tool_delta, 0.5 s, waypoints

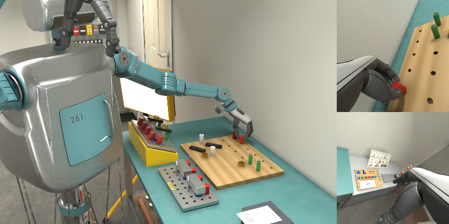R -141 107 597, 0 100 0, 84 0 -54, 96, tips 15 -12 123, 21 106 124, 4 106 125. L 337 706 1461, 0 100 0, -95 0 32, 14, tips 15 -33 124, 24 -62 125, 6 -62 125. Base. Camera 767, -1 37 93, 100 2 0

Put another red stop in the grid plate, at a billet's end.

R500500500 L531524449499500486486t502478492i498510496m500512495 B500500500
